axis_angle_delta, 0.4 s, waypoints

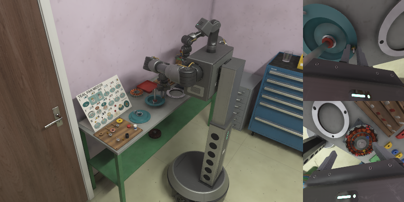R 419 -361 184, 0 0 -100, 73 -68 0, 110. L 448 -58 41, 0 0 -100, -61 -79 0, 20. Base. Camera -494 1378 1121, 50 -67 -55, -80 -60 0

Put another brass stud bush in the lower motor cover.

right position: 0.0 0.1 -0.1
left position: 0.0 0.1 1.2; rotation: -0.44 -0.85 0.29 0.1; gripper: 2.3
base: 0.0 0.0 0.0
